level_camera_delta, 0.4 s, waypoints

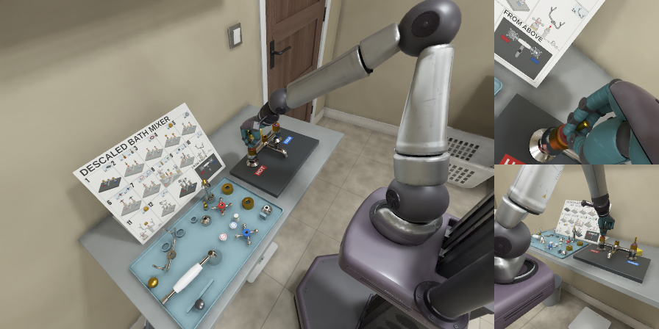R -30 563 668, 0 100 0, -81 0 59, 0, tips 16 45 121, 23 50 123, 6 47 120, -10 40 62, -21 40 56. Base. Camera 1504, -6 71 71, 100 9 0

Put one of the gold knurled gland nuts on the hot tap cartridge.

R504517498500500500500t501510496i498496499m500499501r500500497l500500497 B500500500
